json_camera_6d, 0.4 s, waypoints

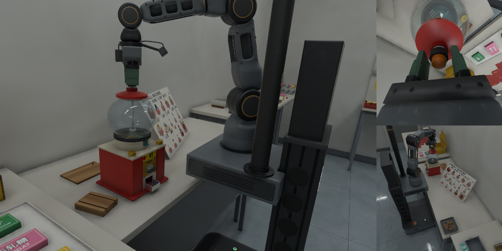R -182 -146 788, -5 96 29, 30 29 -91, 44. Base. Camera 464, 5 -96 -29
{"arm": {"position": [-0.182, -0.146, 0.788], "rotation": [0.953, -0.041, 0.299, 0.298, 0.290, -0.909], "gripper": 0.044}, "base": [0.000, 0.000, 0.000]}

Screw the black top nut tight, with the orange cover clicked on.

{"arm": {"position": [-0.182, -0.145, 0.788], "rotation": [0.399, -0.247, 0.883, 0.916, 0.156, -0.370], "gripper": 0.044}, "base": [0.000, 0.000, 0.000]}
